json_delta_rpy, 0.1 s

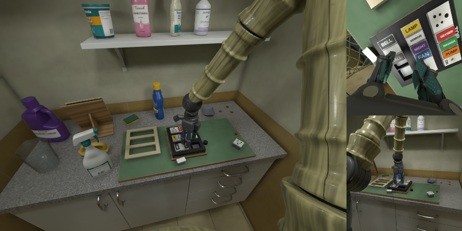R 606 -239 101, 0 0 -100, 66 -75 0, 54. Base. Head -15 38. Camera 134 -25 658, 76 -21 -61, -27 -96 0

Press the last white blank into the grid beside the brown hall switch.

{"arm": {"position": {"x": -21.6, "y": 14.1, "z": -1.3}, "rotation": {"roll": -0.2, "pitch": 0.1, "yaw": -8.1}}}
